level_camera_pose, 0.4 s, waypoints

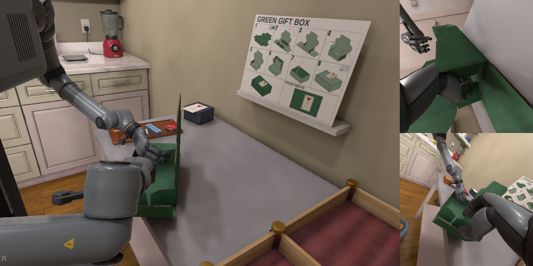R -130 377 442, 0 94 33, -1 -33 94, 33, tips 18 26 123, 26 71 123, 6 79 124, -16 82 121. L -112 492 769, 87 49 7, -7 -1 100, 0, tips 18 -39 122, 24 -53 125, 6 -52 124, -13 -50 121. Base. Camera 529, 2 45 89, 100 -4 0
R468594361500594533499467594033t500500500i500500500m500500500r500500500 L472623442587549507493499600000t500500500i500500500m500500500r500500500 B500500500

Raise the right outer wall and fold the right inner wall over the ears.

R468596351500593538499462593055t499486501i501511501m500504501r500501500 L472625442588547507492500600000t502477489i499517492m500506497r500503498
